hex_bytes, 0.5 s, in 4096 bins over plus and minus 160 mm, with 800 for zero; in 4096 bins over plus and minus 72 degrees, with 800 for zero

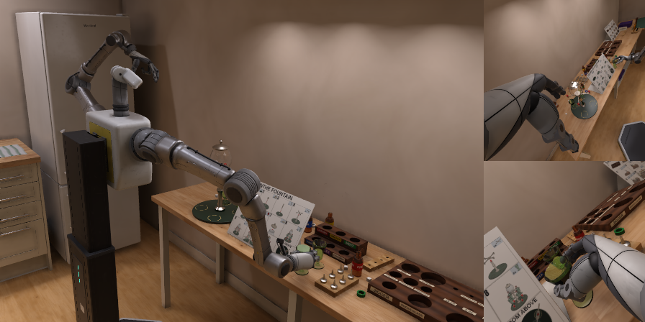R 281 886 1551, 8 34 94, 100 0 -8, 47, tips 13 19 134, 25 84 135, 7 81 135, -11 44 62. L -491 258 2156, 3 98 -18, -99 0 -14, 99, tips 9 6 133, 26 -109 135, 7 -109 135, -11 -44 72. Base. Camera 1782, 1 30 95, 100 -3 0

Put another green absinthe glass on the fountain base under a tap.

89E7EE50F8107FF7F5B028008008008008008008008008007FF8237DE8018047FF8008008000A6800800800800800800800800800800800800800800800
